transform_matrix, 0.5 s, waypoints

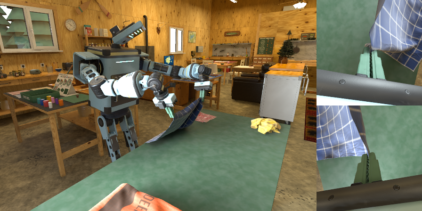R 628 -182 1044, 16 43 -89, 98 1 18, 2. L 628 177 1044, 16 -43 -89, -98 0 -18, 2. Base. Camera 1138 -948 1374, -59 75 -29, 79 61 -2
right matrix: -0.086 0.983 0.163 0.628 0.905 0.009 0.426 -0.182 0.417 0.184 -0.890 1.044; gripper: 0.002
left matrix: -0.079 -0.984 0.160 0.628 -0.903 0.002 -0.429 0.177 0.421 -0.179 -0.889 1.044; gripper: 0.002
base: 0.000 0.000 0.000

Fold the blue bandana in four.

right matrix: -0.107 0.972 0.211 0.660 0.906 0.008 0.423 -0.182 0.409 0.236 -0.882 1.027; gripper: 0.005
left matrix: -0.100 -0.971 0.219 0.659 -0.905 -0.002 -0.425 0.177 0.413 -0.241 -0.878 1.028; gripper: 0.001
